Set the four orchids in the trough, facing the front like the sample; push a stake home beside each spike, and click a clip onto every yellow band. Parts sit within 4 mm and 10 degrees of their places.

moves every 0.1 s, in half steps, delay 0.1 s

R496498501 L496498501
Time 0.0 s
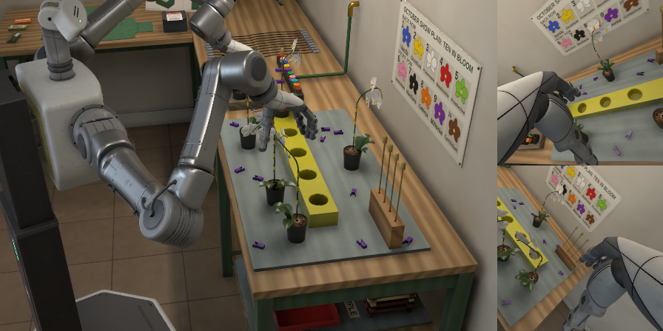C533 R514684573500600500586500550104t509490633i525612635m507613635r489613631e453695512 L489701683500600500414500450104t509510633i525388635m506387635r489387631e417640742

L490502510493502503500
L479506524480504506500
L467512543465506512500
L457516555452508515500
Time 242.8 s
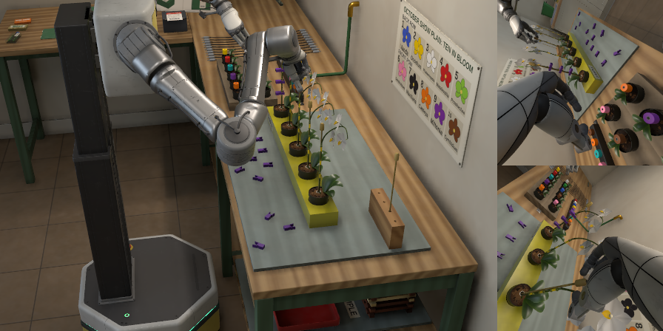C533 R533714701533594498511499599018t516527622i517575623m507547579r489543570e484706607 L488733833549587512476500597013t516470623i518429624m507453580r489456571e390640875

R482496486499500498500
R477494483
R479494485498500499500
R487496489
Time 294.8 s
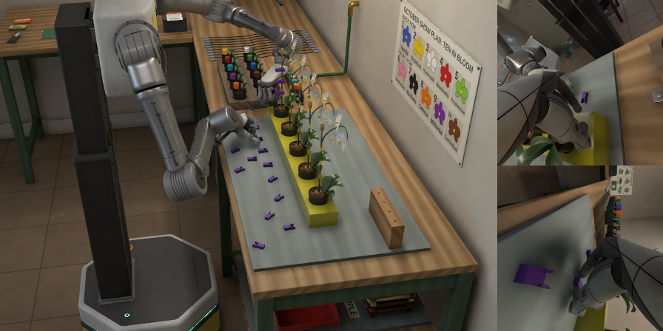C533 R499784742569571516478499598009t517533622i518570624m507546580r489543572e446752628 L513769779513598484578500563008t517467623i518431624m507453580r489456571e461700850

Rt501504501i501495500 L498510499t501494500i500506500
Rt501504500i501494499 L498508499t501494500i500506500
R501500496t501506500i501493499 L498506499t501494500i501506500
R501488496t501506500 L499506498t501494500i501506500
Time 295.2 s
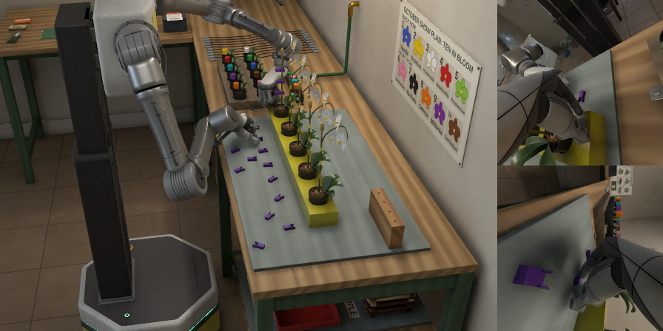C533 R499784742569571516478499598004t518538622i518569625m507546580r489543572e446752628 L513771779514598484578499563000t518460623i519438624m507453580r489456571e461701850

R501470496t501505500i501494499 L499504498t501495500i501506500
R508442492t501509496i502491495m500501498r500500498 Lt501493497i501507497m499500499r500500499
R519420487t502516492i503484491m500500496r500500497 L498504501t502483492i503516491m500500497r500500497
R539404477500502500500t501513494i502487493r500500497 L501510502t503473485i505524482m500500496r500500497
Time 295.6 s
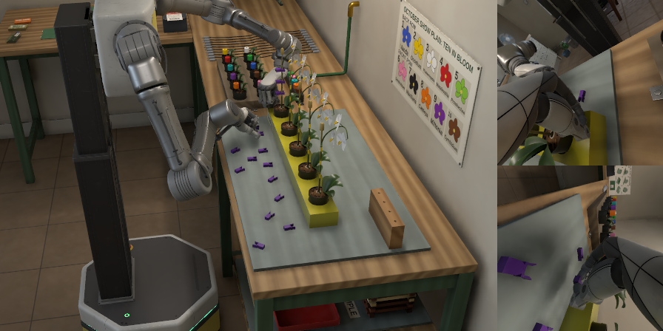C533 R500776740569571515479500598000t518541623i519565624m507547579r489543571e450750627 L513772779514598484578499563000t519455622i520444624m507453580r489456571e461702850

R554398469499504498500t501512495m500500497r500500497 L500512500t504472484i506525482r500500497
R562408467499506498500t501512495m500500497r500500497 L501516502t504473484m500500497r500500497
R561424473500508500500t501512495m500500497r500500497 L501518502t503473485m500500497r500500497
R556452485501508502500t501512495m500500497r500500497 L501518504t503473486m500500497r500500497
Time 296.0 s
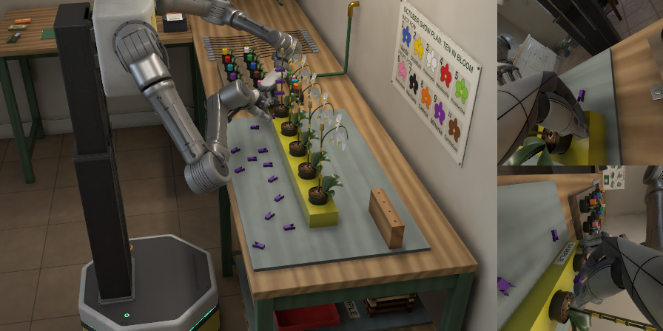C533 R511756734570570513482500598000t518541622i519564623m507547575r489543567e464740622 L513773779514598484578499563000t519454621i520445621m507453575r489456566e461702849

R544476495t501512495m500500497r500501497 Lt503473487i505523485m500500497r500499497
R525490500t501512495m500500497r500501497 Lt503473487m500500497r500499497
Rt501512495m500500497r500501497 Lt503473487m500500497r500499497
Rt501512495m500500497 Lt503473487i505524485m500500497
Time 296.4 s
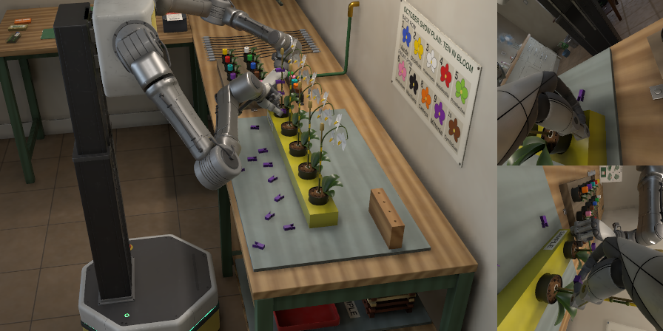C533 R519751733570571511484500599000t518541622i519564623m507547571r489544563e471735621 L513773779514598484578499563000t519454620i520445621m507453572r489455563e461702849

Rt501512495i502489495m500501498r500501498 Lt503473487m500499497r500499498
Rt501512495m500501498 Lt503473487
Rt501512495m500502499r500502499 Lt503473486r500498499
R501502502t501512495 Lt503473486m500499499
R501502504t501512495 Lt503473486
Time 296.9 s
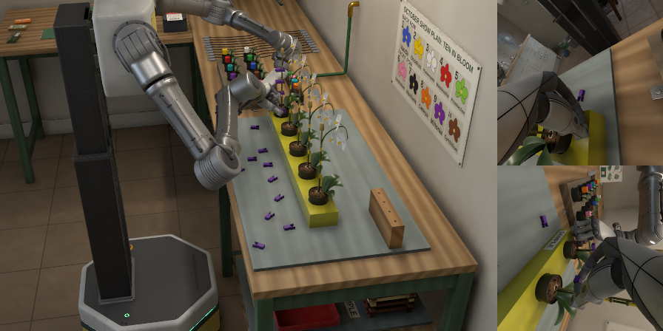C533 R519751733570571511484500599000t518541622i519564623m507548568r489546560e471735621 L513773779514598484578499563000t519454620i520445621m507452568r489454560e461702849

Rt501512495 Lt503473487
Rt501512495 Lt503473487
Rt501512495 Lt503473487
Rt501512495 Lt503473486
R502498499498496501500t501513495 Lt503473486
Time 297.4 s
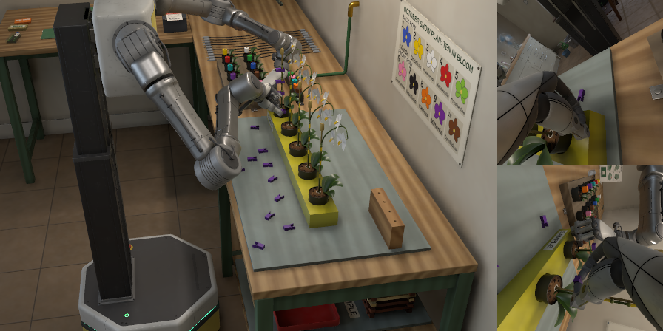C533 R519752733570571511484500599000t518541622i519564623m507549568r489547560e471735622 L513773779514598484578499563000t519454621i520445621m507451568r489453560e461702849

R510496497498488501500t501513495 Lt503473486
R520496497500484500500t501513495 Lt503473486
R525496500t501512495 Lt503473486
R526498504500496500500t501513495 Lt503473486
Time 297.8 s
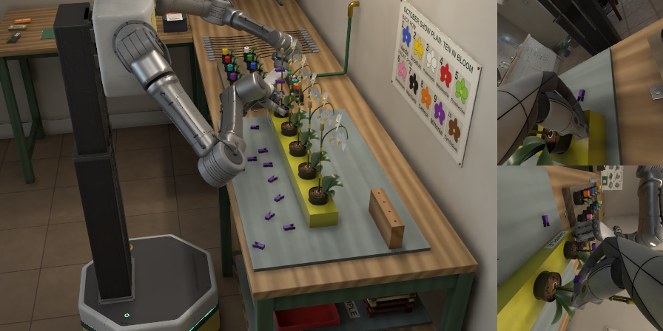C533 R522751733569571517476500597000t518541622i519564623m507549568r489547560e475729618 L513773779513598484578499563000t519454620i520445621m507451568r489453560e461702849

R522500506500498500500t501513495 Lt503473486
R520502505t501513495 Lt503473486
R520502505t501513495 Lt503473486
R520504505t502515493i503486493 Lt503473486
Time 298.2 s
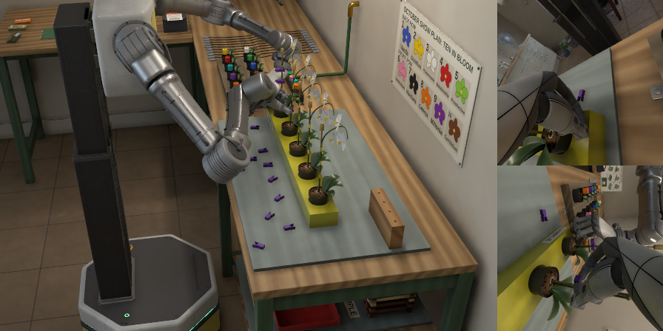C533 R526751733569571517476500597000t518541622i519565623m507549568r489547560e477728619 L513773779514598484578499563000t519454620i520445621m507451568r489453560e461702849

Rt502518492i503484492 Lt503473486
R507506502t502520491i503481491 L499518502t503473486
R496504501t503523490i504479489 Lt503473486
R485502498t503525488i503477487 Lt503473486
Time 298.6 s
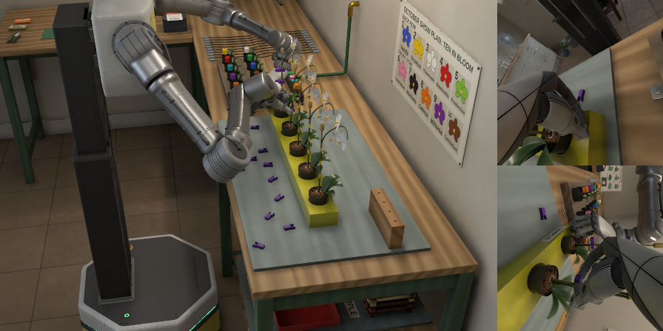C533 R527751734569571517476500597000t518542621i523564623m507549568r489547560e477727619 L513773779514598484578499563000t519454620i520445621m507451568r489453560e461702849

R476502496t503526487i501475485 Lt503473487
R479500497t503526487 Lt503473487
R487498499t503523489i504479489m500500499 Lt503473487
Rt502519492i502484492r500500499 Lt503473486
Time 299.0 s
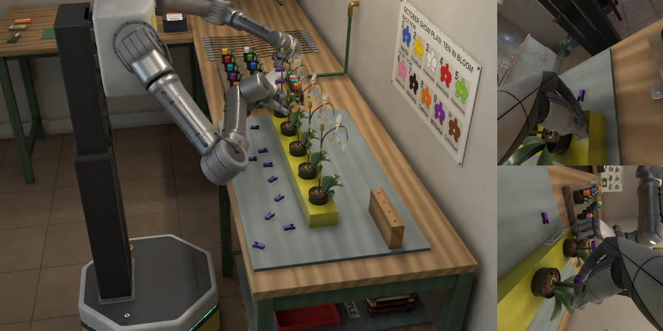C533 R523751733569571517476500597000t518541621i519564623m507549568r489547560e476728618 L513773779514598485578499563000t519454620i520445621m507451568r489453560e461702849

Rt502514494i502489495 Lt503473486
Rt502517493i503486493 Lt503473487
Rt501510496i502492496 Lt503473487
Rt500501500i500499500r500500501 Lt503473487
Rt500499500i499500500 Lt503473486
